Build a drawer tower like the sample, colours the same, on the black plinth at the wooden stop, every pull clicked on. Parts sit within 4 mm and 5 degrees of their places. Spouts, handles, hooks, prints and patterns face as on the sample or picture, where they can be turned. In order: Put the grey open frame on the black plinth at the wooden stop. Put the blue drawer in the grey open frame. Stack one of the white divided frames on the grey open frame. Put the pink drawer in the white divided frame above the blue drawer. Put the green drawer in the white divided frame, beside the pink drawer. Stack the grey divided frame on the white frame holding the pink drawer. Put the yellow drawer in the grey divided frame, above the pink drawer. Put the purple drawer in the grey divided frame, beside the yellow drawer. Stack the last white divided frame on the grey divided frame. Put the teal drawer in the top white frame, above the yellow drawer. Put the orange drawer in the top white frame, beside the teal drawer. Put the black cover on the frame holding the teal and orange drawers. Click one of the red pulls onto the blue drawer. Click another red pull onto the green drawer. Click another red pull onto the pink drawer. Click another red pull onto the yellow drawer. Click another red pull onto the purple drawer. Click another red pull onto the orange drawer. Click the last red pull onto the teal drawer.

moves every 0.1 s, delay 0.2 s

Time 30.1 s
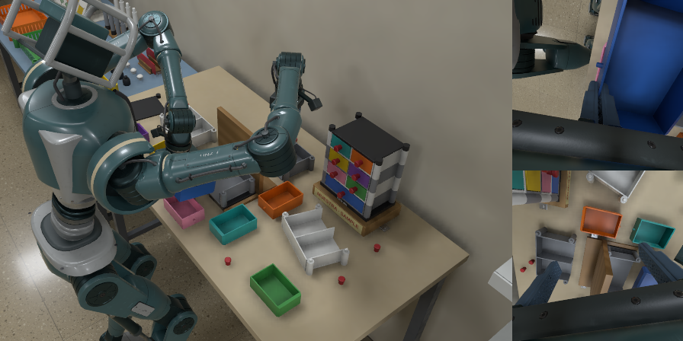C541 R520708525500600501453501412110e508660451 L442746509483598488579521558002e431659582

hold
L500500500
hold
L501500501
L505501504
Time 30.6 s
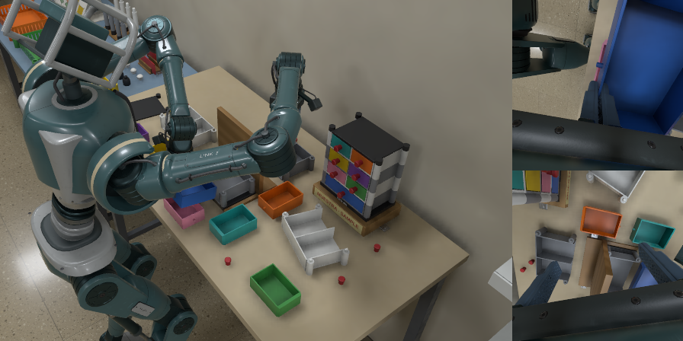C541 R520708525500600501453501412110e508660451 L443749508483598488579521558002e433662580

L510502508
L515503512500500501500
L519505515
L522506517501500499500
L524507517501500498500
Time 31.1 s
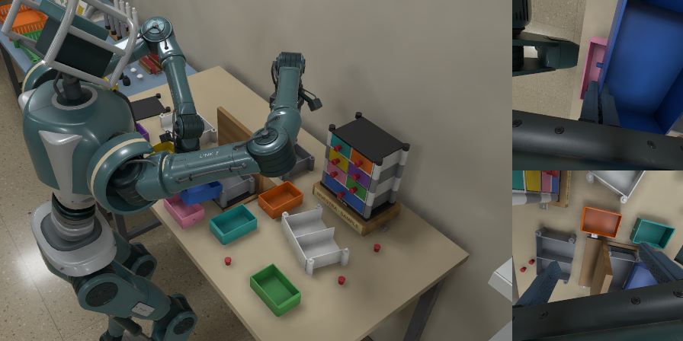C541 R520708525500600501453501412110e508660451 L448750512482598488579522558002e432664582

L524508517502500498500
L522510516503499497500
L520514514505500492500
L519518513508500489500
L515516510507500490500
